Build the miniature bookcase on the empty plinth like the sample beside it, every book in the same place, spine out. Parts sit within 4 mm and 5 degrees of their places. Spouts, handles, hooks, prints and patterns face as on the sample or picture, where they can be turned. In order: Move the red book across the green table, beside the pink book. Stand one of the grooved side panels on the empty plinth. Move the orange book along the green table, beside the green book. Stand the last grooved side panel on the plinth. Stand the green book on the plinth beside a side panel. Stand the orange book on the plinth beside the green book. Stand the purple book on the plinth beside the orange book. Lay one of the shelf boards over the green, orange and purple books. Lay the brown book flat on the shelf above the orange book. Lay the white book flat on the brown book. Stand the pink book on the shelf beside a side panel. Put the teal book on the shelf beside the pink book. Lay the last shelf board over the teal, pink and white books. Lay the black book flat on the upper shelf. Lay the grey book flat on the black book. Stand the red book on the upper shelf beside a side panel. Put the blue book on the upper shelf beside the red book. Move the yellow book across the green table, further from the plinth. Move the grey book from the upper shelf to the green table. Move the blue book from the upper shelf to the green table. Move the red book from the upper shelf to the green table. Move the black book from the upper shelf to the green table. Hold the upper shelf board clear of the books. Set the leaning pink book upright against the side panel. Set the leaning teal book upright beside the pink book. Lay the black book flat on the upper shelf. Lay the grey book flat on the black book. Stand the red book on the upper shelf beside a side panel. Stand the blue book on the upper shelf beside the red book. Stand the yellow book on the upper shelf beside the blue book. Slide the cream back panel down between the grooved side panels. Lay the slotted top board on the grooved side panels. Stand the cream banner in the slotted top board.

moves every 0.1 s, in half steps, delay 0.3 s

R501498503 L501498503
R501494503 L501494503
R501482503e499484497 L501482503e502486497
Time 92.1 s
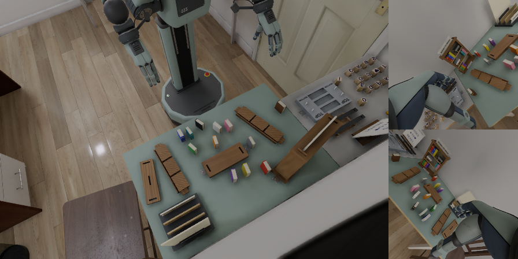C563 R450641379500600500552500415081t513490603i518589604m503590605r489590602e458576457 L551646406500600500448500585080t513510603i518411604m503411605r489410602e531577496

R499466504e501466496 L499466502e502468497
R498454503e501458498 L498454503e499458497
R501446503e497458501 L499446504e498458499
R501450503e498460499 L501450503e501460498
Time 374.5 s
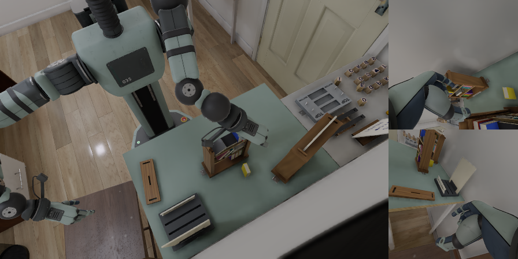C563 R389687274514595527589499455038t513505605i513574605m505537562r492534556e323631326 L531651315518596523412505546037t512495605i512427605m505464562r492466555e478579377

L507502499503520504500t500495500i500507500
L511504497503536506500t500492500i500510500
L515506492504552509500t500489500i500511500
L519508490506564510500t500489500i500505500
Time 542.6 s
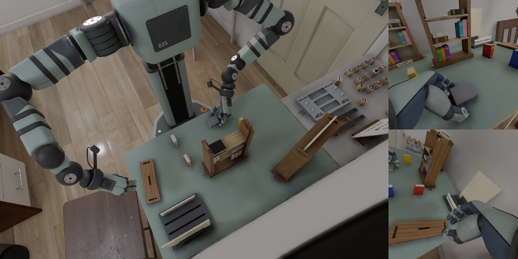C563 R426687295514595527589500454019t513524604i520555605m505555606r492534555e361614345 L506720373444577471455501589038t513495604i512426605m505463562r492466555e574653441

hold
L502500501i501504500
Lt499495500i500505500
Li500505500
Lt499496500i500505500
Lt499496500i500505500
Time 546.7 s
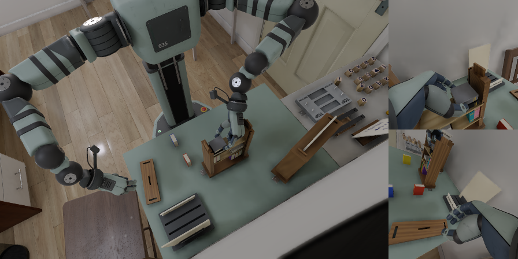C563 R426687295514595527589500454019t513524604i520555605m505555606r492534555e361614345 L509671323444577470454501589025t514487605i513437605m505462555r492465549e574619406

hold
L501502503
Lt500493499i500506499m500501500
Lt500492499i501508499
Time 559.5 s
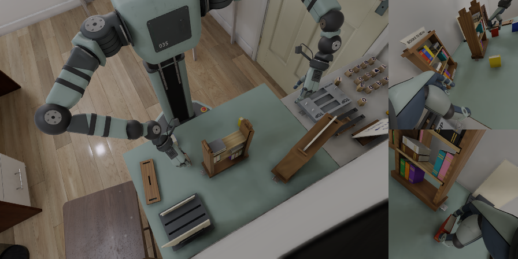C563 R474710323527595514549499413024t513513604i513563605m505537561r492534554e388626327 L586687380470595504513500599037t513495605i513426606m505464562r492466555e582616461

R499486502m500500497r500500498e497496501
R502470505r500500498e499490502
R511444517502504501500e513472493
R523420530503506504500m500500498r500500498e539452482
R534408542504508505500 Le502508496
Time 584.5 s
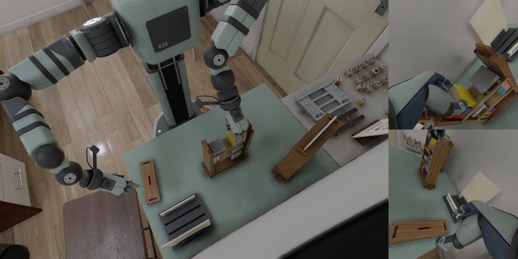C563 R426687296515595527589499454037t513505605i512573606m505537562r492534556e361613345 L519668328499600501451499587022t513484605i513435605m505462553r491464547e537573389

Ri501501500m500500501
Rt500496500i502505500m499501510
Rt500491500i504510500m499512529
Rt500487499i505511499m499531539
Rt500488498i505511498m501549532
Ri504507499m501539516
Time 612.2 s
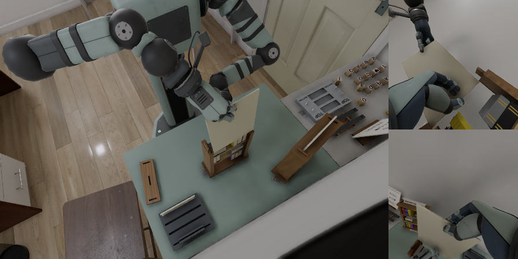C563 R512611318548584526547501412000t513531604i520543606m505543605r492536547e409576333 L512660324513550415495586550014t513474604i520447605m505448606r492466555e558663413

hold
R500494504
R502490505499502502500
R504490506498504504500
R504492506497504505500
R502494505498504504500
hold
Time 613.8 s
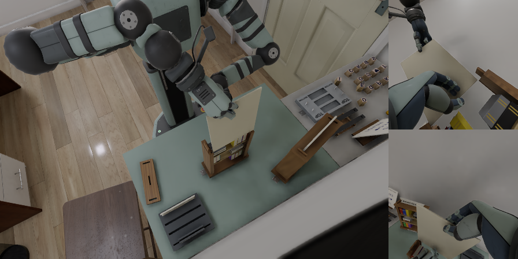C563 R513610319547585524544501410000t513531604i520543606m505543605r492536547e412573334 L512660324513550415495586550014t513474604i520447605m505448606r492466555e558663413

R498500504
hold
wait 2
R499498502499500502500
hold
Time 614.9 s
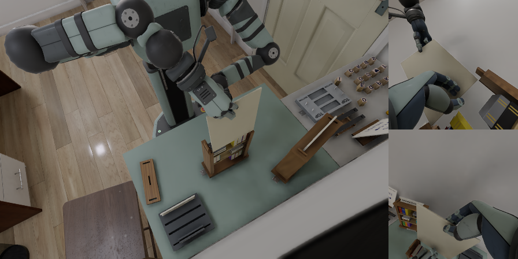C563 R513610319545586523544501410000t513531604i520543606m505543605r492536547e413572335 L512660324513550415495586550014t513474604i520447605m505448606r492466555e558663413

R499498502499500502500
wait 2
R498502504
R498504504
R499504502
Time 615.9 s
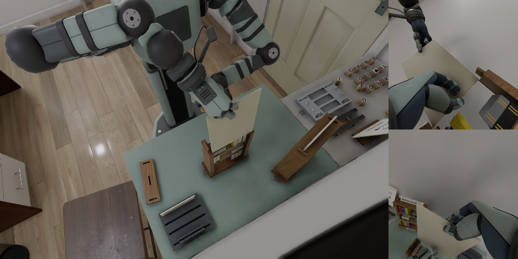C563 R513611319545587523544501410000t513531604i520543606m505543605r492536547e413572335 L512660324513550415495586550014t513474604i520447605m505448606r492466555e558663413

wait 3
R496498503
R493498501
R492498498
R492500498e495512493
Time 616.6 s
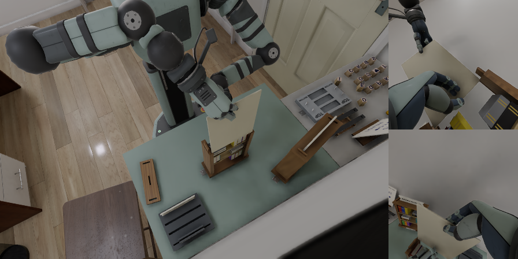C563 R513611319545587523544501410000t513531604i520543606m505543605r492536547e413573335 L512660324513550415495586550014t513474604i520447605m505448606r492466555e558663413

R496500500501500498500
hold
hold
hold
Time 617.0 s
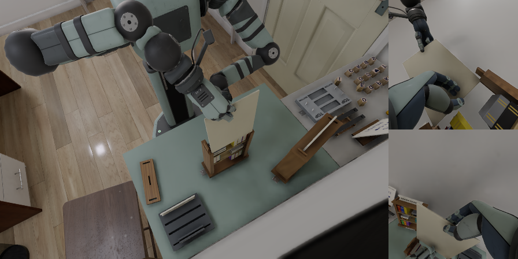C563 R511611318545587523544501410000t513531604i520543606m505543605r492536547e412574334 L512660324513550415495586550014t513474604i520447605m505448606r492466555e558663413

hold
R500500504499498502500
R502502505498498504500
R504502505
R504502505499500502500
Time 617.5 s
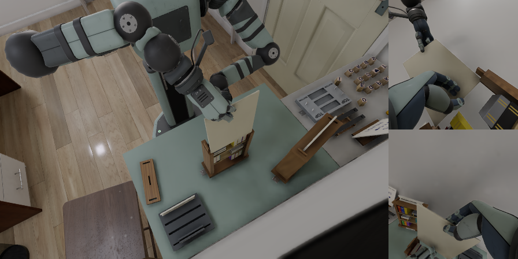C563 R511612318545586523544501410000t513531604i520543606m505543605r492536547e412574334 L512660324513550415495586550014t513474604i520447605m505448606r492466555e558663413

hold
hold
hold
hold
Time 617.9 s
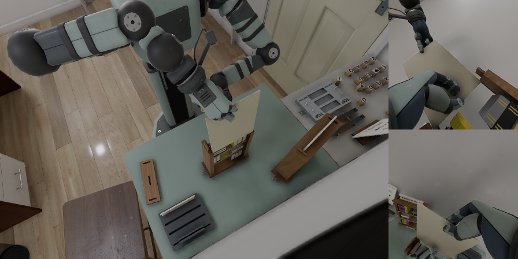C563 R512612319543587522545501411000t513531604i520543606m505543605r492536547e413574334 L512660324513550415495586550014t513474604i520447605m505448606r492466555e558663413

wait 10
R498496504
hold
hold
hold
R499498502
hold
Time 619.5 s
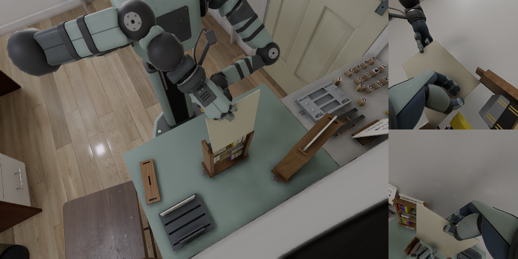C563 R512612319543587522545501411000t513531604i520543606m505543605r492536547e413574334 L512660324513550415495586550014t513474604i520447605m505448606r492466555e558663413

hold
hold
R498498504499502502500
hold
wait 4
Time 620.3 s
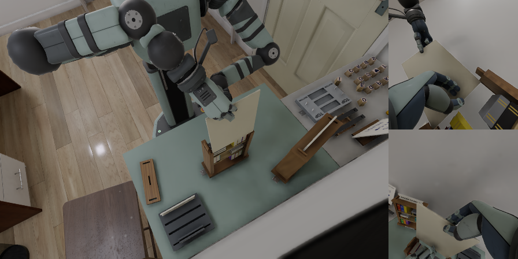C563 R512612319543588522544501410000t513531604i520543606m505543605r492536547e414573334 L512660324513550415495586550014t513474604i520447605m505448606r492466555e558663413

R497498501
R496498500
hold
R495500502
R493498501
R494498499
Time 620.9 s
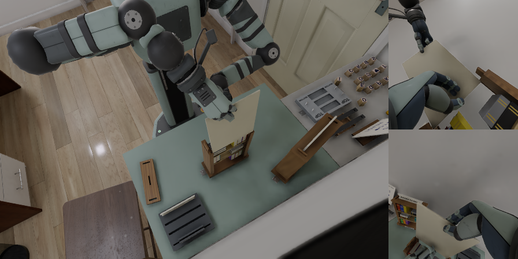C563 R512612318543588522544501410000t513531604i520543606m505543605r492536547e413573334 L512660324513550415495586550014t513474604i520447605m505448606r492466555e558663413

R496498500
hold
hold
hold
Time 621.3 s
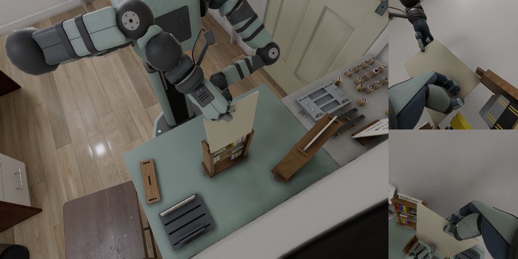C563 R511612318543588522544501410000t513531604i520543606m505543605r492536547e412573334 L512660324513550415495586550014t513474604i520447605m505448606r492466555e558663413

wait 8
R499498502498498499500
hold
hold
hold
hold
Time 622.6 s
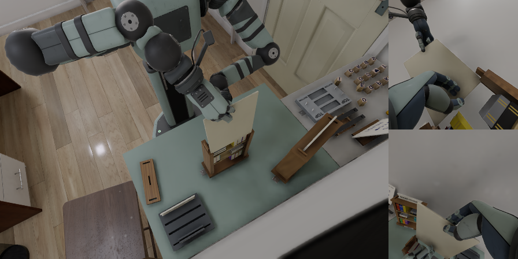C563 R511612318543588522545500410000t513531604i520543606m505543605r492536547e412573334 L512660324513550415495586550014t513474604i520447605m505448606r492466555e558663413

Ri498495498
hold
hold
R498502504
R498504504
R499504502
R499504502
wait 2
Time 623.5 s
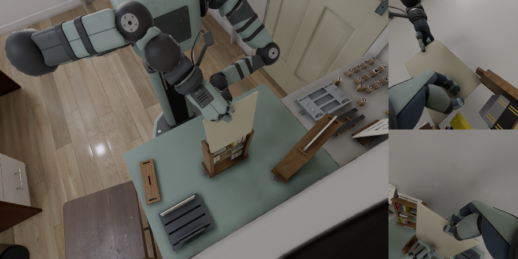C563 R511612318543588521545500411000t513531604i520542605m505543605r492536547e412574334 L512660324513550415495586550014t513474604i520447605m505448606r492466555e558663413

Lm500498499
hold
Lm500498500
hold
Lm500500501
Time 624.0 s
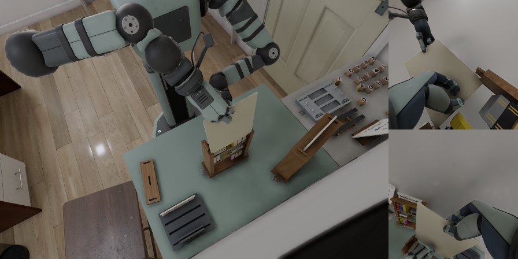C563 R511613318543588522545500411000t513531604i520542605m505543605r492536547e412574334 L512660324513550415495586550014t513474604i520447605m505448605r492466555e558663413

hold
R500500504
hold
R503500504499500502500
R506502505498500504500
R508502506498500504500 Lm500498500
R506502505498500504500 Lm500498501
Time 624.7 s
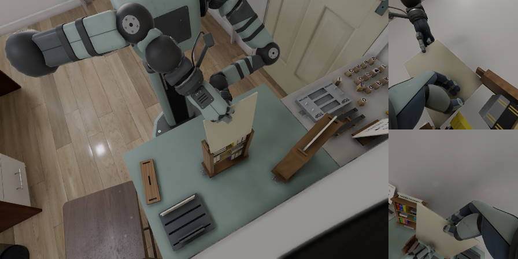C563 R511613318543588521545500411000t513531604i520542605m505543605r492536547e412574334 L512660324513550415495586550014t513474604i520447605m505448605r492466555e558663413

R506502505497500505500
R504502505
R504500505499500502500
R503500504499500502500
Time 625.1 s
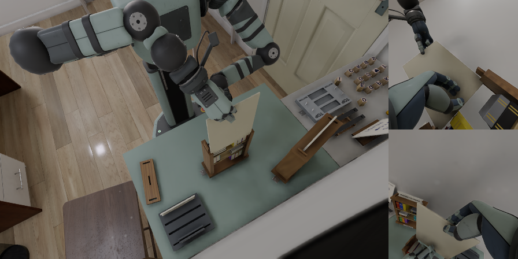C563 R512614319541589520545500411000t513531604i520542605m505543605r492536547e415573334 L512660324513550415495586550014t513474604i520447605m505448605r492466555e558663413

hold
hold
Lm500497500
hold
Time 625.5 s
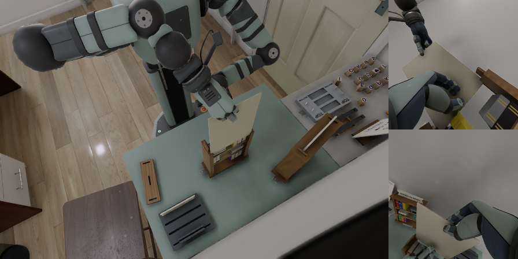C563 R514614319539590519545500411000t513531604i520542605m505543605r492536547e417572335 L512660324513550415495586550014t513474604i520447605m505448605r492466555e558664413

Lm500497501
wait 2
R497508501 L494498512500504500500
R498520499503500499500 L490496524500508500500
R501526498 L485494537500514500500m500501499
R501528498502500501500 L484494548499518497500m500502499
R502536501502500501500 L504498558499522488500
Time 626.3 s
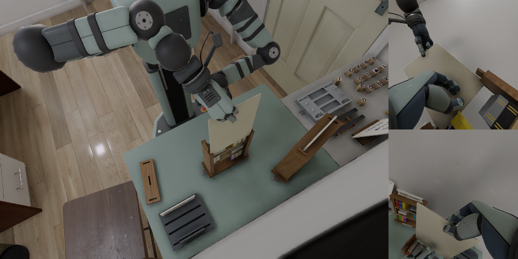C563 R513616319539590520545500411000t513531604i520542606m505543605r492536547e417572335 L511660325511550414496586550015t513474604i520447605m505445606r492466555e558663414

R502542501503500499500 L531504563502526479500
R502552501 L558508575501530471500
R501558503 L574512583503532468500
R499560502e506536480 L585520580513528475500
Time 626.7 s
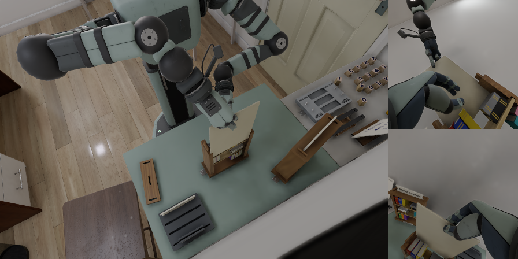C563 R514622318539590521545502411000t513531604i520542606m505543605r492536547e417576333 L510659334503550414505586550014t513474604i520447605m505447605r492466555e566659421

R496562503 L592528570522522484500
R496562500500500500500 L597536556533514497500
R496562500 L601542545542504506500
R497562501 L601542536547498513500
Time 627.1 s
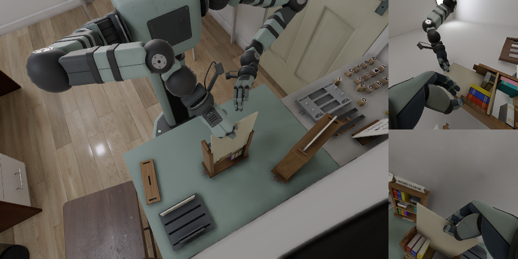C563 R515636318539590522545503411000t513531604i520542606m505543605r492536547e418582329 L528663353494556417535579551014t513474604i520447605m505447605r492466555e582635449

R498564499 L605542536554494517500
R497560501 L604540538560490519500
R497554501e506538488 L604540542562488518500
R497540501 L602538543561490518500
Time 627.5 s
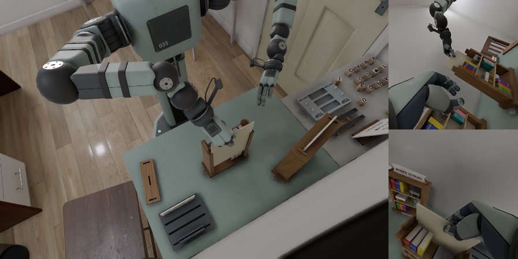C563 R514649318539590522544503410000t513531604i520542606m505543605r492536547e419589326 L547672362489576435534564569014t513474604i520447605m505447605r492466555e579621470

R497526501 L594536539556490518500
R497520501 L579530534549492514500
R497518501t501514495i500496499m500494497 L560522528539494511500
R496514500 L539514520528496507500e512504459
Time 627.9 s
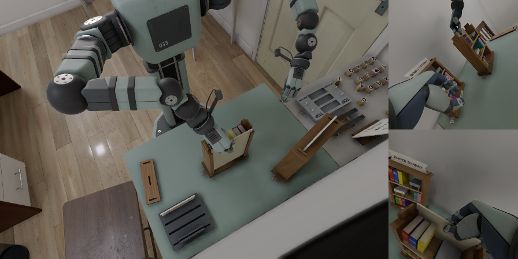C563 R515661318539590522545503410000t513531604i520542606m505543605r492536547e420596324 L573682373478595478519527594014t513474604i520447605m505447605r492466555e579618472

R496508500 L522508514519498503500e508506471
R497504501 L508504506509498500500e504506484
Rm499493496
Rt502516493i498495498
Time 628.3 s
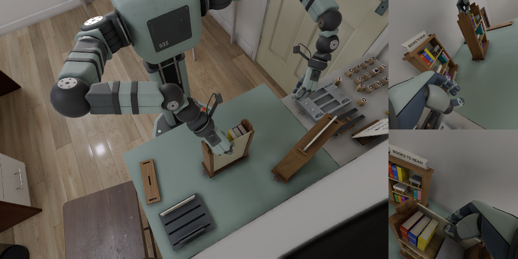C563 R515665318539590522544503410000t513531604i521543606m506543605r492536547e420598323 L585687380470595502514503599014t513474604i520447605m505447605r492466555e582618463

Rt502518493i498494498m498492495
Rt502519492m498491495
Rm499492495
Rm500492496
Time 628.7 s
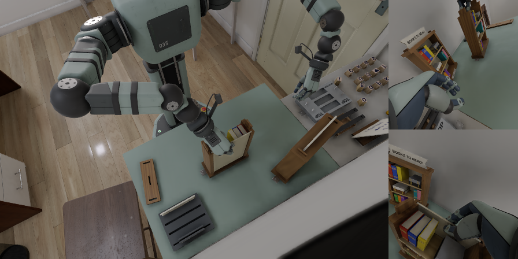C563 R515666318539590522544502410000t513531604i521542606m506543605r492536547e420599323 L586687380470595504513500599014t513474604i520447605m505447605r492466555e582618462

hold
hold
hold
hold
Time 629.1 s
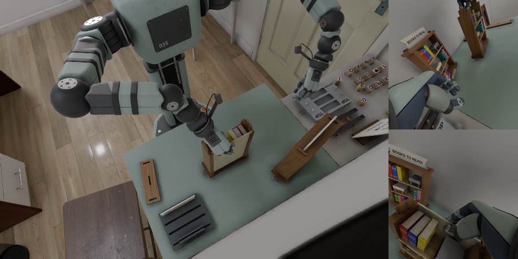C563 R515666318539590522544502410000t513531604i521542606m506543605r492536547e420599323 L586687380470595504513500599014t513474604i520447605m505447605r492466555e582618461

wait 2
R497498501t501509497i499497499m499496498
Rt499500500i500501500m500499500
R499498502t500499500m500501500
hold
Rt500500499i500502501m500502500
R496496503i500503501m500502500
R496486503t500497500i501508501m500505500
R497476501t500492500i500514499m500510500r500499504
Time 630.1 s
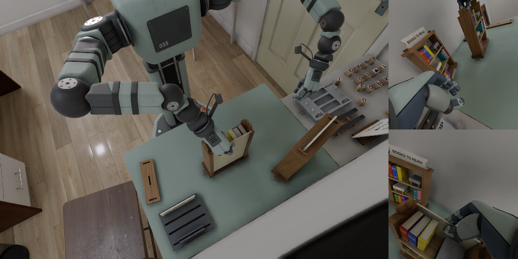C563 R515665318539590522544503410002t513528605i521542605m505544605r492536547e420598323 L586687380470595504513500599014t513474604i520447605m505447605r492466555e582618462

R489470499498496499500t500489500i500515499m500512500r500498505
R475468496496488500500t500488500i499510498m500513500r500498506
R450472492491476500500t500488500i499513499m500512500r500499505
R424478486488464501500t500488500i500512500m500512500
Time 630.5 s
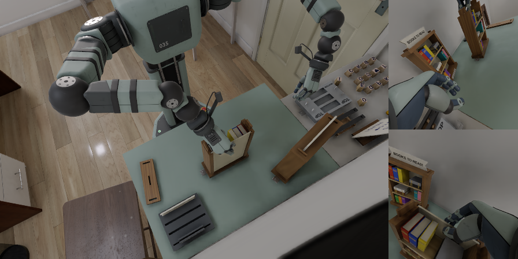C563 R515664318539590522545503411007t513527604i521546607m505547605r492536547e420597324 L586687380470595504513500599014t513474604i520447605m505447605r492466555e582618462

R399478482484452501500t500488500i500513500m500512500r500500502
R385478479480444503500t500488500i500512500m500511500e370522526
R378494480478440504500t500488500i500511500m500511500r500500501 L497498501
R379518481479440505500t500488500i500511500m500511500
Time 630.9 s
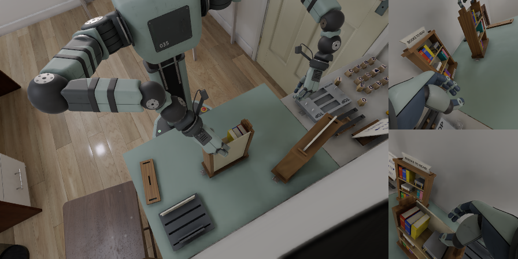C563 R507658316535591522556498417036t513513604i520561605m505562605r492534554e406595325 L586688380470595504513500599014t513474604i520447605m505447605r492466555e582618462

R386542482479442505500t500493500i500508500m500508500
R395562485481446506500
R405582487482452509500t500501500
R413594489482458509500t500502500
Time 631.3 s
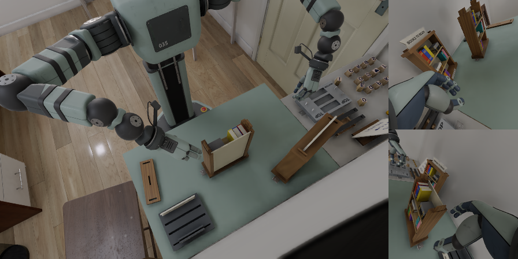C563 R482656312524595520585490448065t512499604i520576605m506576605r492534555e380601332 L586687380470595504513500599014t513474604i520447605m505447605r492466555e582618461

R421600491485460508500
R425602493485462508500
R428604495485464508500e506526492
R433604495485466508500e514532489
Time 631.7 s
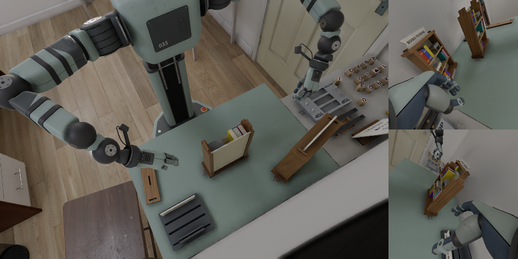C563 R457674307511599513599490489075t513495604i520583605m506582605r492534555e371607337 L586687380470595504513500599014t513474604i520447605m505447605r492466555e582618461

R445594494488472505500e517528484
R459582497491480504500
R476560499494488504500
R488538501
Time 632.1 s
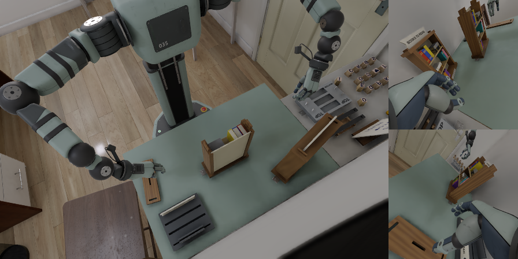C563 R441697305503600504598496517074t513496604i520583605m506582605r492534555e372613335 L586687380471595504513500599014t513474604i520447605m505447605r492466555e582618461

R497516501
hold
hold
hold
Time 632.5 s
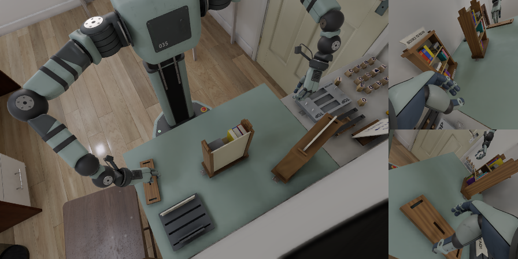C563 R435710304501600500596499527074t513496604i520583605m506582605r492534555e375617333 L586687380471595504513500599014t513474604i520447605m505447605r492466555e582618461

R499500502
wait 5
R498498499
hold
hold
hold
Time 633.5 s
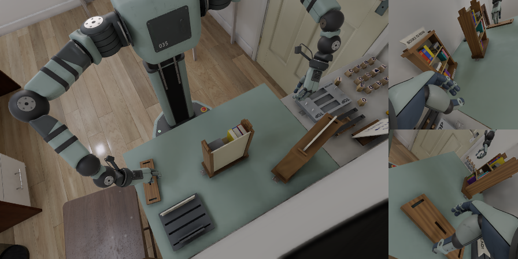C563 R435712304501600499596500527074t513496604i520583605m506582605r492534555e375617333 L586687380470595504513500599014t513474604i520447605m505447605r492466555e582618461

R499506502
R497514501
R497524501
R497528501
